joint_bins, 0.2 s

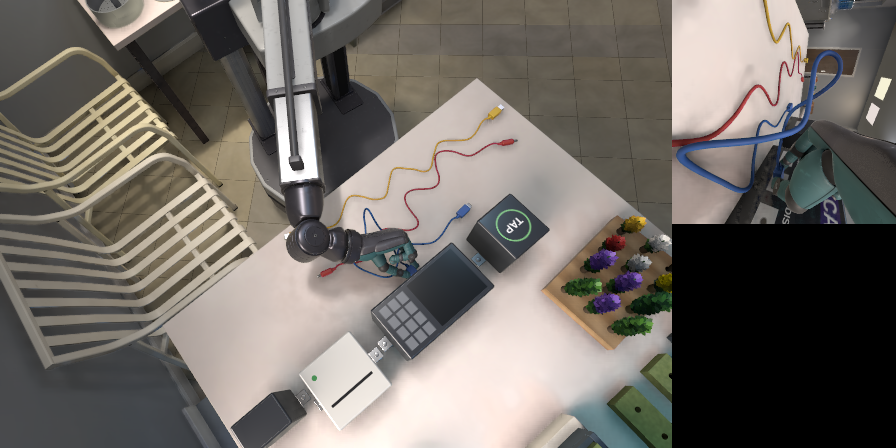R joints 24 86 158 62 -82 -156, 746 -105 45, 77 23 -59, -29 96 1, 0, tips 14 36 122, 16 62 122, 7 33 70, -8 29 64, -17 31 56. Torso joints 570. Base. Camera 890 -255 906, -34 8 -94, 49 87 -10

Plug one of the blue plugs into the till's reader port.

128 128 128 128 128 128 0 128 128 128 128 128 128 128 128 128 128 128 128 128 128 128 128 128 128 128
